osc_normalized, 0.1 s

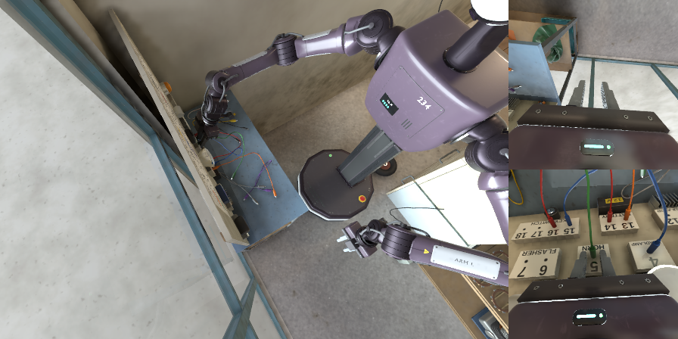R 686 -369 220, 52 0 -85, 0 100 0, 24. L 408 270 165, 29 0 -96, 0 100 0, 30. Base. Camera 677 137 1125, -12 -29 -95, -87 50 -4

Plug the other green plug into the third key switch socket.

[-0.105, 0.022, 0.048, 0.000, 0.000, 0.000, 0.45, 0.000, 0.000, 0.000, 0.000, 0.000, 0.000, 0.46, 0.000, 0.000, 0.000]
